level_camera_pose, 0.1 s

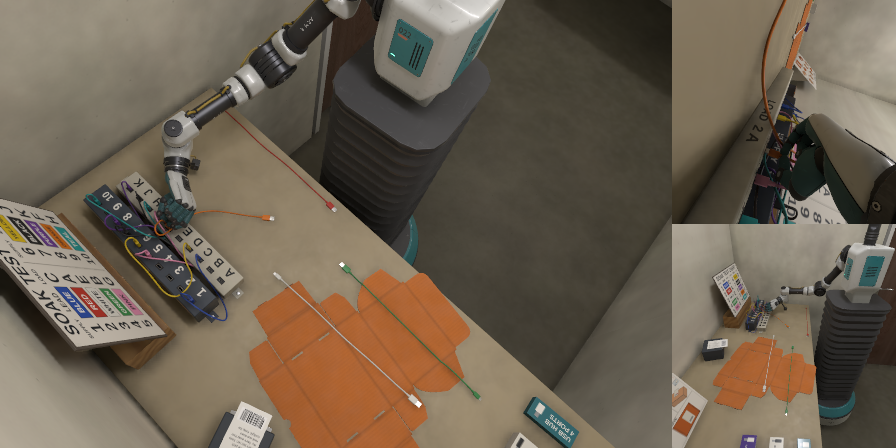R -316 1157 483, -55 36 -75, 79 -8 -61, 0, tips 16 38 107, 19 52 109, 7 45 63, -11 43 56, -22 42 51. Base. Camera 2041, 10 91 40, 99 -11 0
R421789371445536425579492439000t500500500i500500500m500500500r500500500l500500500 B500500500

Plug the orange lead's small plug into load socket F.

R421790371441537428575493435000t503509495i502492494l501500501
